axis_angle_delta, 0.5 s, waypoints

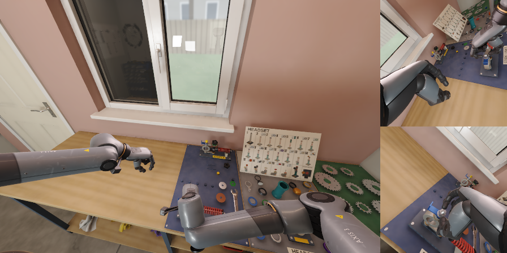R 407 64 113, 1 1 -100, 99 10 1, 10, tips 17 28 107, 26 65 109, 6 44 75, -13 41 66. L 469 265 232, 0 -1 -100, -73 68 -1, 3, tips 17 -32 123, 25 -60 125, 6 -44 75, -13 -40 66. Base. Camera 137 11 729, 81 12 -58, 15 -99 0

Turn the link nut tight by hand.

right position: 0.0 0.3 0.0; rotation: -0.86 -0.22 0.45 0.2; gripper: 1.0; thumb: 0.0 0.0 0.0; index: 0.0 -0.1 0.0; middle: 0.0 0.0 0.0; ring: 0.0 0.0 0.0
left position: 0.0 0.2 -0.1; rotation: -0.96 0.05 0.26 0.1; gripper: 0.4; thumb: 0.0 0.0 0.0; index: 0.0 0.0 0.0; middle: 0.0 0.0 0.0; ring: 0.0 0.0 0.0
base: 0.0 0.0 0.0
